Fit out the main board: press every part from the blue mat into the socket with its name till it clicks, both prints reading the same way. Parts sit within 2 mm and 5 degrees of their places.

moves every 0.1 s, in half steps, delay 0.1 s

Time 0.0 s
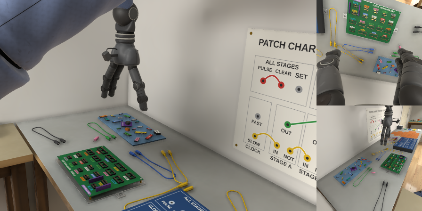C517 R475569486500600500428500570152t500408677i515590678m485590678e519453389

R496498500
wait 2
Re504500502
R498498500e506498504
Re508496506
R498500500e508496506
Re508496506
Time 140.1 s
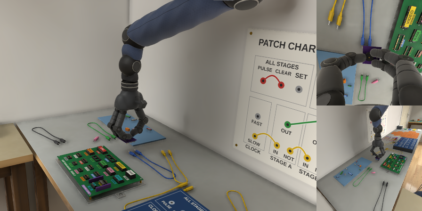C517 R478612509500600499424500435011t500481659i515511661m485517660e547481437

R524524607
R519528579
R512526550
R505522522
R500518504
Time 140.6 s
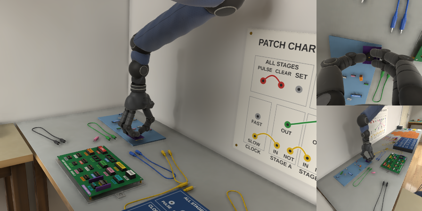C517 R484619531500600499424500435011t500481659i515511661m485517660e539485450

R498512498t500509496i500493496m500491495
R496506498t500507497i500494497
R496502498m500492495
Rt500506497i500495497m500493496
Rt500502499i500498499m500498499
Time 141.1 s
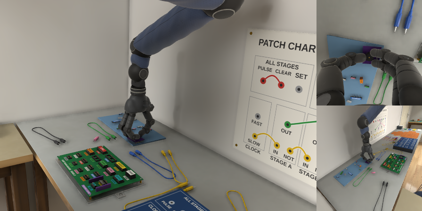C517 R484622532501600500424501435011t500481659i515511661m485516660e538487451

Rt500499500i500501500m500501500
Rt500498500i500502500m500502500
Rt500496500i500504500m500504500
Rt500495500i500505500m500505500
Rt500489500i500516500m500512500
R498496498i500516500
Rt500494501
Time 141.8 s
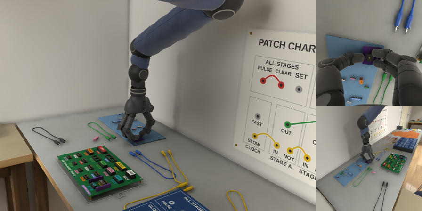C517 R483622532501600500424501435023t500474659i515518661m485523660e538487451

Rt500498500
R498496498t500497500i500505500m500504500
R498494498
R498488498
R498482498i500501499
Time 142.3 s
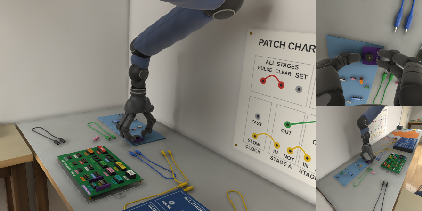C517 R484622532501600500424501435043t500467659i515532661m485532660e538487451

R498480498
R498484500
R498492500
hold
hold
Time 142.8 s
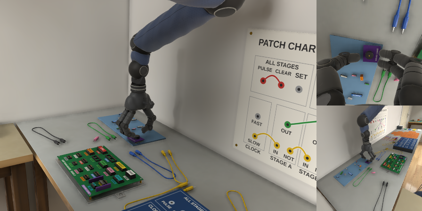C517 R484619532501600500424501435045t500466659i515533660m485533661e538486451

R498482498e500490502
R498466498e504480498
R498458500
R496462498
R498474498
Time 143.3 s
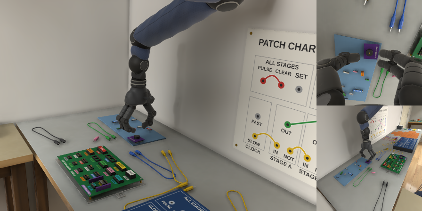C517 R484613532501600501424501435045t500466659i515533660m485533661e539482450

hold
hold
R496498500
Ri500500501
Rt500493507i500507507m500507506
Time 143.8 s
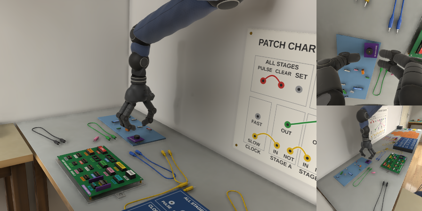C517 R484611532501600500424501435045t500466659i515533660m485533661e540481450

Rt500478516i500524517m500524516
Rt500456519i500544518m500544518
Rt500457512i500547510m500548510
Rt500465502i500532502
Ri500515498
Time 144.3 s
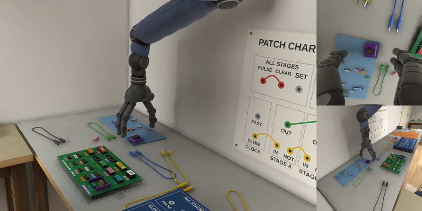C517 R484611532501600500424501435139t500420679i515582679m485582679e540481450

Rt500492498m500505499
hold
R498496496t500504499i500496500m500495500
R496490490t500512500i500487501m500487501
R493484482500500502500t500512500i500488500m500487500
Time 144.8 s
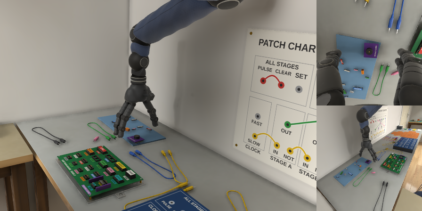C517 R484611531501600500424501435152t500411677i515587678m485587678e540481450

R489482466t500510500i500489500m500489500
R488482452500502500500t500507499i500490499m500489499
R486482445t500506500i500489500m500489500
R486484445498502500500t500506500i500489500m500488500
R486486443t500507500i500488500m500488500e517496471
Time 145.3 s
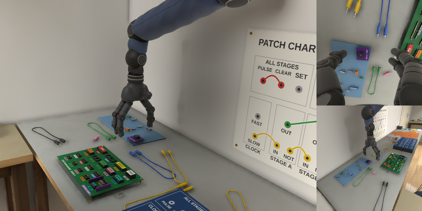C517 R481607520500600501424501436120t500426677i515568678m485568678e544480443

R484488443500502500500t500508500i500489500m500488500e517492471
R486488443500502500500t500508500i500489500m500488500
R484488443t500508500i500488500m500488500
R484490443t500509500i500488500m500488500
R486492445498502500500t500509500i500488500m500488500
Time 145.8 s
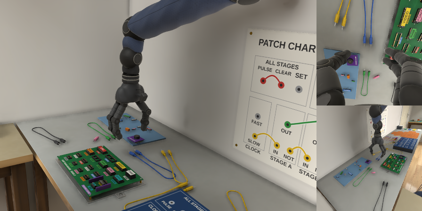C517 R478604505500600501423500437090t500437677i515551678m485550678e548478435

R486492445t500510500i500488500m500488500
R484492443500502500500t500509500i500488500m500488500
R484494443500502500500t500511500i500495500m500495500e513498470
R486494443t500512500i500495500m500495500
R486496443498502502500t500512500i500496500
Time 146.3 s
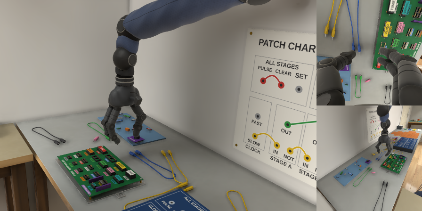C517 R474603491500600501422501438061t500452677i515536678m485535678e552479427

R484498443t500512500
R484498443500502500500t500504499i500495499m500495499
R486498443t500503500i500499500m500499500
R486498443t500502500e509498472
R486500443498502500500m500502500
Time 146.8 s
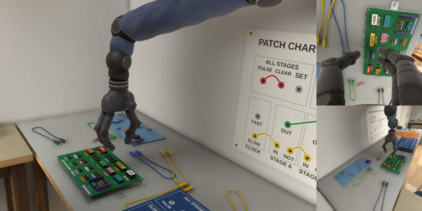C517 R471603475500600501421500439045t500464677i515532678m485531678e555480420

R484500443
R484502443500502500500m500501500
R486502443500502500500
R486504443
R484506441
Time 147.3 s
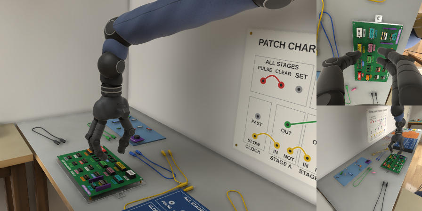C517 R468604460500600501420500440044t500466677i515532678m485532678e557481414

R484506443500502500500
R486508445e507502472
R486508449e507502474
R489510464498502500500
R491510474
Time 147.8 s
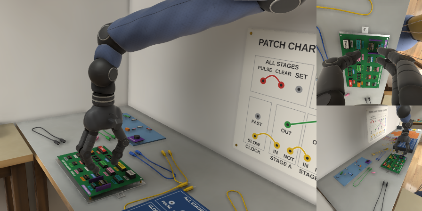C517 R465607446500600501419500441044t500466677i515532678m485533678e558483408

R492508486
R494506492500500502500
R494504496
R494504496498500502500
R494504498498500502500
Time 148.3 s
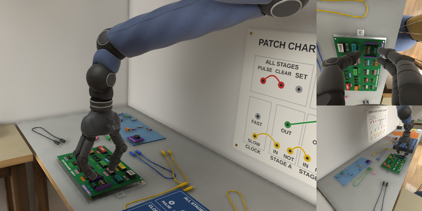C517 R464609444499600500419499442044t500466677i515532678m485533678e558485407

R494502498
R494502498500500502500
R494502496
hold
R496500496498500502500
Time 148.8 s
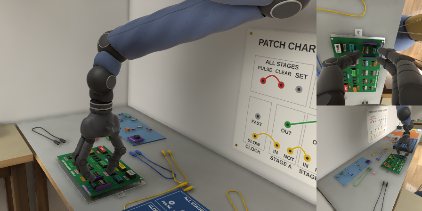C517 R463611443497600499419497442044t500466677i515532678m485533678e558485407

R496500498
R498500500500500500500
R498498500
hold
R496496498
R492498494
R484498489
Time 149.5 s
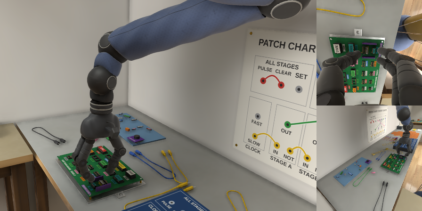C517 R462611443497600498419496442044t500466677i515532678m485533678e558486406

R476500485498500502500
R473502481496500504500
R473504481498500504500
R475506483498500504500
R480508487
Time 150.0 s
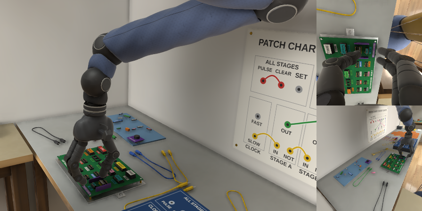C517 R457612439495600497419494442044t500466677i515532678m485533678e557488409

R488510492498500502500
R492510496
R496510498
R498506498
R498504498
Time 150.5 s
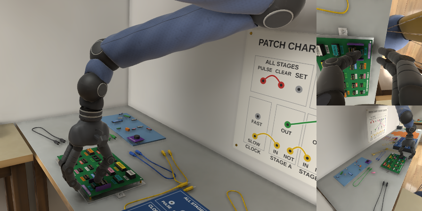C517 R455615438493600495419492442044t500466677i515532678m485533678e556491410

hold
hold
R498500500
R500500500
R502498502
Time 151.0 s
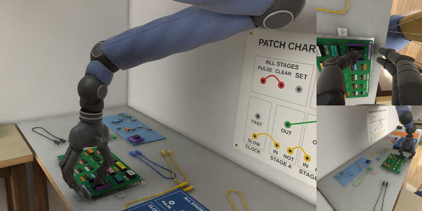C517 R455616438493600495419492442044t500466677i515532678m485533678e556491410

R502498502t500499500
R502498502
R500496502
R500494500t500497500
R500494500
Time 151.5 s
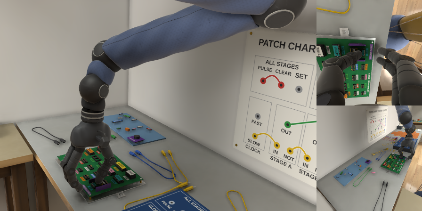C517 R456616438493600495419492442042t500467676i515532678m485533678e556490409

R500494500t500499500
R500494500
R500496500t500501500
hold
hold
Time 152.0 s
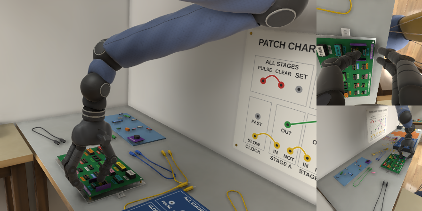C517 R456615439493600495419491442044t500465676i515532678m485533678e557490409

hold
hold
R498498500
R500496500
R502496502
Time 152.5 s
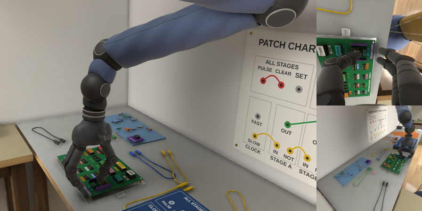C517 R456615439493600495419491442044t500466676i515532678m485533678e557490409

hold
R500498502
R502498502t500499501
hold
hold
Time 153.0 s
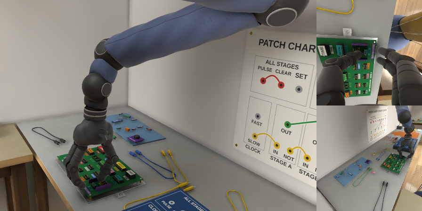C517 R457615439493600495419491442042t500468676i515532678m485533678e557489408

Rt500496501
hold
hold
R498498498t500495501
hold
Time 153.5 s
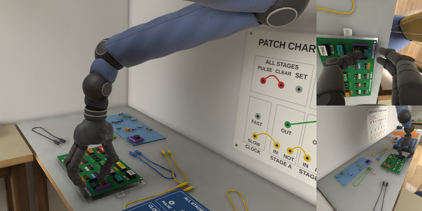C517 R457615439493600495419492442041t500468676i515532678m485533678e557489408

R498496500t500494501
hold
hold
Rt500495501
R500498500
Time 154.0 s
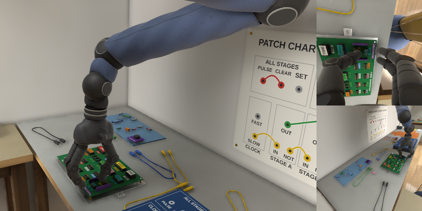C517 R457614439493600495419492442043t500466676i515532678m485533678e557489408

hold
hold
hold
R496502498504500494500e500500506
R496504496508500488500e493506522
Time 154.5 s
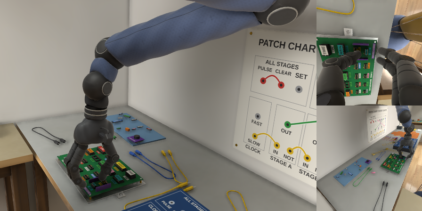C517 R457614440493600495419492442044t500466676i515532678m485533678e557489408

R494506496511500484500
R494508496513500482500
R494510496513500480500
R494508496511500482500
R496506498506500488500t500494502
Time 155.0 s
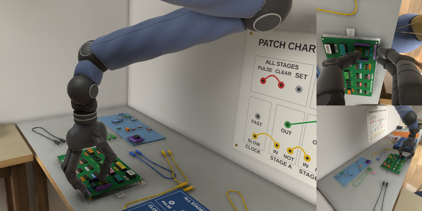C517 R457616439507600506419509442043t500467676i515532678m485533678e552494420

hold
hold
hold
R496504496t500499500
R496498498500500500500t500503499
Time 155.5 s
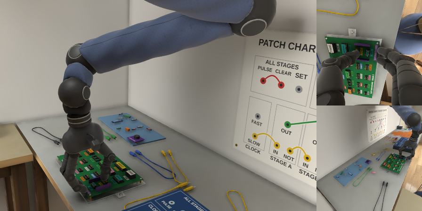C517 R457617439512599509420515443049t500461678i515532678m485533678e549497427

R494496498t500504499
R494492498t500504499
R494486498t500505499
R502476502496500506500t500506499
R512470508494500510500
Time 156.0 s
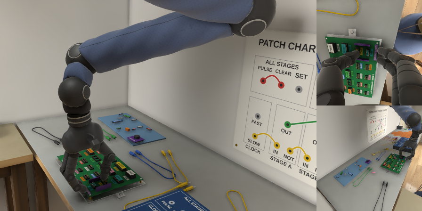C517 R457616439512599509420515443047t500463677i515532678m485533678e549496428

R525464517492500512500t500501500
R531464523492498514500
R531472523494498512500t500499500
R523482519496500510500
R512490510
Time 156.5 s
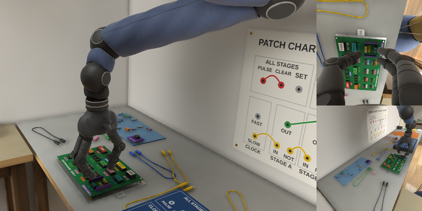C517 R464608444502600502419503441043t500467677i515532678m485533678e557485409

hold
hold
hold
hold
hold
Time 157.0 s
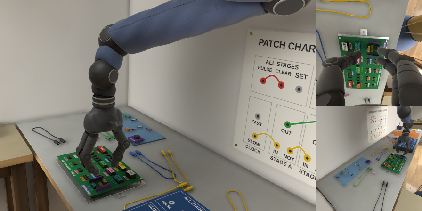C517 R465607445500600501419500441044t500466677i515532678m485533678e559484405

R498498496498500500500
hold
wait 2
Rt500497501i500503501m500503501
Rt500483505i500517504m500517504
Rt500467505i500532504m500534504
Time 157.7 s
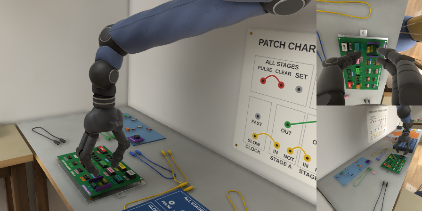C517 R466607445499600500419500441045t500466677i515533678m485533678e559484405

Rt500451500i500548500m500549500
Rt500460496i500543496
Rt500477495
Rt500489497m500511497
Rt500493498
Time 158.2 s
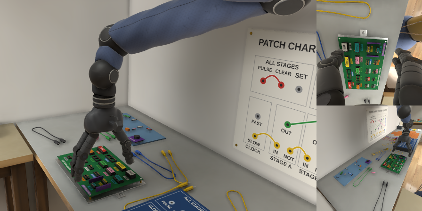C517 R466607445499600500419500441150t500413678i515587679m485584680e559484405

hold
Rt500505499i500496499m500497499
R496498500502500498500t500506500i500496500
R496500500i500496500m500496500
Rt500504500i500495500m500496500
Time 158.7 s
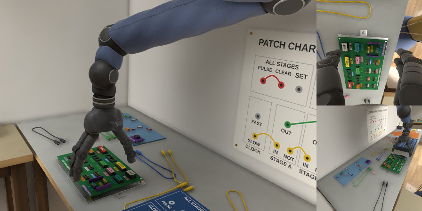C517 R466607445500600501419500441152t500412677i515586678m485586678e559484405

Rt500504500m500495500
R498498500t500504500i500496500
R498500500t500503500i500496500m500496500
Rt500503500i500496500m500496500
R498500498t500503500i500496500m500496500
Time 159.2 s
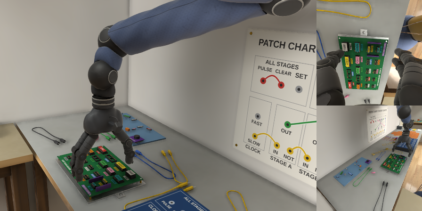C517 R465608445500600501419501441140t500418677i515580678m485580678e558484406

Rt500503500i500496500m500496500
Rt500503500i500496500m500496500
R496498498t500503500i500496500m500496500
R496500498t500503500i500496500m500496500
Rt500503500i500496500m500496500
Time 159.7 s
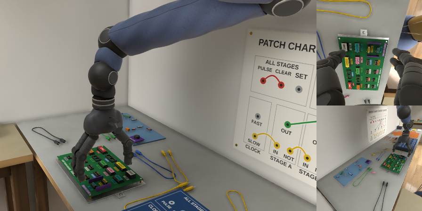C517 R465608445500600501419501441128t500423677i515574678m485573678e558484406

R498500500t500503500i500496500m500496500
Rt500504500i500496500m500496500
Ri500496500m500496500
R498498498t500503500i500496500m500496500
R498500498t500503500i500496500m500496500
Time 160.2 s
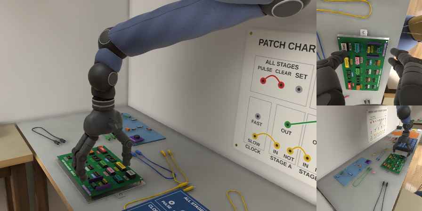C517 R465609445500600501419501441117t500428677i515568678m485568678e558485406

Rt500504500i500496500m500496500
R496500498t500504500i500496500m500495500
R496502498t500504500i500496500m500495500e500494498
R498502500t500504500i500496500m500495500e500492498
R498502500t500504500i500496500m500495500e502498490
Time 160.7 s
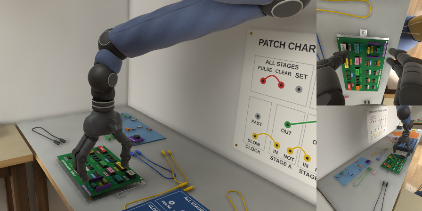C517 R465609445500600501419501441106t500433677i515562678m485561678e558485406

R496504498t500504500i500496500m500495500
R498504498t500504500i500495500m500495500
R498502500t500504500i500495500m500495500
R498502498t500504500i500495500m500495500
R496502498t500504500i500495500m500495500
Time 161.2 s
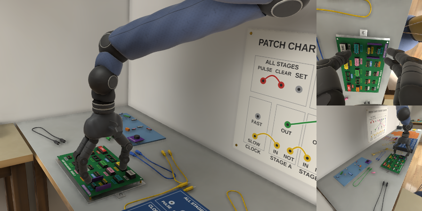C517 R466611445500600501419501441094t500439677i515556678m485554678e558485407

R498502498t500504500i500495500m500495500
R498504500t500504500i500495500m500495500
R498504500t500504500i500495500m500495498
R496502498t500504500i500495498m500495496
R496502498t500504500i500495496m500494493
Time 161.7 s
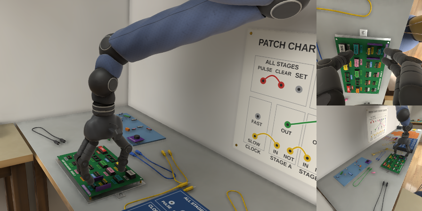C517 R466612445500600501419501441081t500444677i515549678m485547678e558486407

R498502498t500504500i500494493m500495493
R498504498t500505500i500495493m500496493
R496504498t500505499i500496493m500496493
R496502498t500505497i500496493m500496493
R498502500t500505494i500496493m500496493
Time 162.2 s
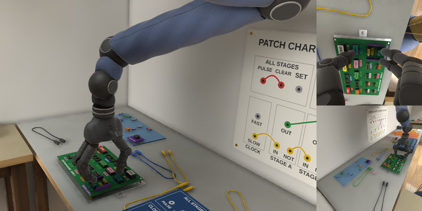C517 R465614445500600501419501441066t500451677i515540670m485538667e558487407

R498502500t500505493i500496493m500496495
R498502500t500504493i500496495m500496497
R498502498t500505491i500496497m500496499
R498504498t500505492i500496499m500495500
R498504500t500504492i500495500m500495500
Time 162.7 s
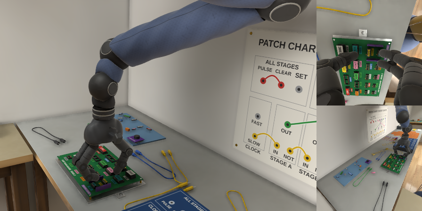C517 R466615445500600501419501441051t500460667i515533660m485532660e558487407

R498502500t500503495i500495500m500495500
R496502498t500503498i500495500m500495500
R496504498t500504500i500495500m500495500
R498504498t500504500i500495500m500495500
R498502498i500495500m500495500
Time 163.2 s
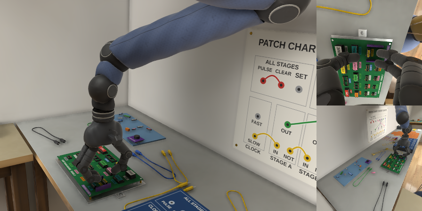C517 R465617445500600501419501441037t500466659i515526660m485525660e557488407

R498502498t500506500i500495500m500495500
R498502500t500506500i500495500m500495500
R496502500t500506500i500495500m500495500
R496502498t500505500i500495500m500495500
Rt500505500i500495500m500495500
